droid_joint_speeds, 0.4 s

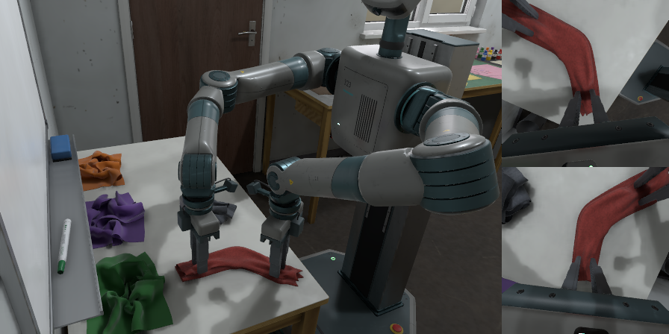R joints 89 -7 -102 61 -86 79 -115, 653 139 798, 0 0 -100, -5 100 0, 23. L joints 106 43 -125 125 86 -64 26, 483 222 797, 0 0 -100, -80 -59 0, 22. Torso joints 618. Base. Camera 867 813 1469, -39 -78 -49, -91 42 5

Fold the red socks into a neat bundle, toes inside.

[0.00, 0.00, 0.00, 0.00, 0.00, 0.00, 0.00, 0.73, 0.00, 0.00, 0.00, 0.00, 0.01, 0.00, 0.00, 0.73, 0.000, 0.000, 0.000, 0.000]
